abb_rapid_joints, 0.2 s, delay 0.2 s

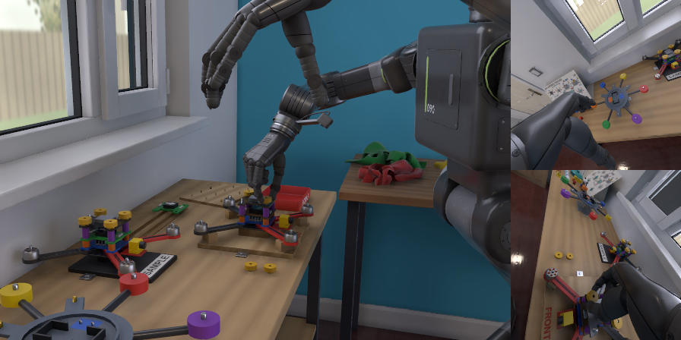R joints 64 58 -77 129 48 -61 40, 392 -139 868, 0 0 -100, 81 58 -1, 8, tips 15 31 124, 17 63 125, 7 44 68, -9 40 60, -21 40 55. L joints 96 75 -59 108 81 -90 30, 449 386 1137, 0 0 -100, -100 0 0, 96, tips 15 12 123, 21 -106 124, 4 -106 125, -13 -107 122, -28 -104 102. Torso joints 278. Camera 509 978 1194, -8 -97 -23, -100 8 2
T_ROB_R: MoveAbsJ [64.2,57.7,-77.1,129.5,48.2,-60.9,40.4], vmax, fine, tool0;
T_ROB_R: g_MoveTo 8.1;
T_ROB_R: Set_thumb [14.7,30.5,124.3];
T_ROB_R: Set_index [16.7,63.4,125.3];
T_ROB_R: Set_middle [6.8,44.0,68.4];
T_ROB_R: Set_ring [-9.5,39.8,60.4];
T_ROB_R: Set_little [-20.7,39.8,54.8];
T_ROB_L: MoveAbsJ [95.8,75.1,-59.5,107.6,81.2,-90.0,30.2], vmax, fine, tool0;
T_ROB_L: g_MoveTo 96.0;
T_ROB_L: Set_thumb [15.1,12.0,123.1];
T_ROB_L: Set_index [21.1,-105.7,124.2];
T_ROB_L: Set_middle [4.0,-106.2,125.3];
T_ROB_L: Set_ring [-12.5,-106.9,121.6];
T_ROB_L: Set_little [-28.1,-104.4,102.2];
Set_torso [278.1];

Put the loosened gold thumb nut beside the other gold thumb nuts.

T_ROB_R: MoveAbsJ [67.7,59.4,-78.6,124.1,66.5,-51.9,12.0], vmax, fine, tool0;
T_ROB_R: g_MoveTo 0.0;
T_ROB_R: Set_thumb [16.7,46.5,119.6];
T_ROB_R: Set_index [17.8,48.5,120.3];
T_ROB_R: Set_middle [6.8,44.0,64.0];
T_ROB_R: Set_ring [-10.4,40.7,57.0];
T_ROB_R: Set_little [-21.1,40.5,51.8];
T_ROB_L: MoveAbsJ [95.8,75.1,-59.5,107.6,81.2,-90.0,30.3], vmax, fine, tool0;
